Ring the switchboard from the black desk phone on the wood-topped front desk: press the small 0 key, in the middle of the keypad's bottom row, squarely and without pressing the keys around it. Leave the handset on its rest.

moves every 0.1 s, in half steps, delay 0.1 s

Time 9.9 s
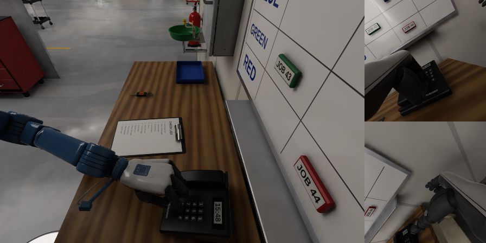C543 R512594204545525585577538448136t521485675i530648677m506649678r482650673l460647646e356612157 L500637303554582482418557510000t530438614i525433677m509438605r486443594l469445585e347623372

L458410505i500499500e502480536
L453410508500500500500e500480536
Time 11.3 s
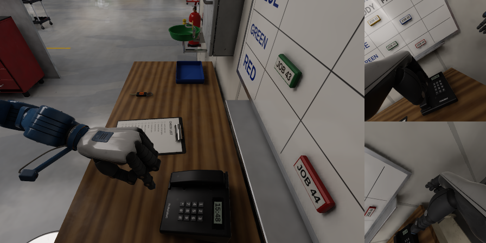C543 R511594204545525585577538448136t521485675i530648677m506649678r482650673l460647646e356612157 L483608306554582482418557510000t529437622i524426679m509439611r486444595l469445585e343619383

Lt493570545i505434497m497428560r496434574l495465565
Lt495560518i506455495m499426535r497411553l490422554
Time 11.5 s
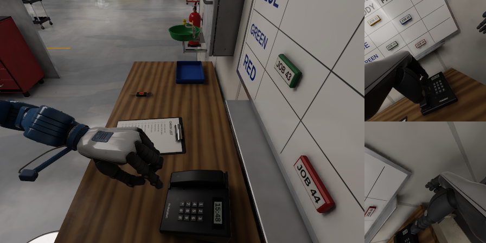C543 R511594204545525585577538448136t521485675i530648677m506649678r482650673l460647646e356612157 L483608306554582482418557510043t525466670i524386683m506416658r485439637l470449613e343619383

Lt498532500i505478495m501460508r499438520l492413517
Lt499513497m500480500r500474500l498451495
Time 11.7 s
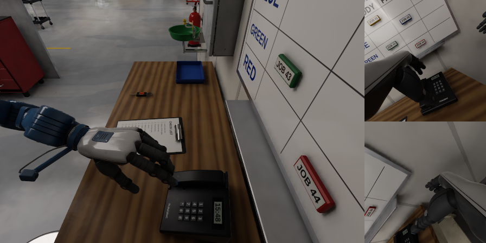C543 R511594204545525585577538448136t521485675i530648677m506649678r482650673l460647646e356612157 L483608306554582482418557510128t522508677i529355678m506363678r482369675l461388656e344618383

Lr500487498l501483493
Lt500503499i500499500l501494497
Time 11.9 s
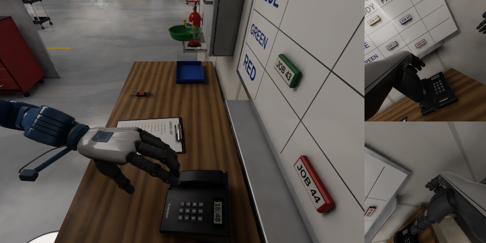C543 R511594204545525585577538448136t521485675i530648677m506649678r482650673l460647646e356612157 L483608306554582482418557510136t521514676i530352677m506354678r482359674l460359649e343618383

Ll500496498
Ll500497499
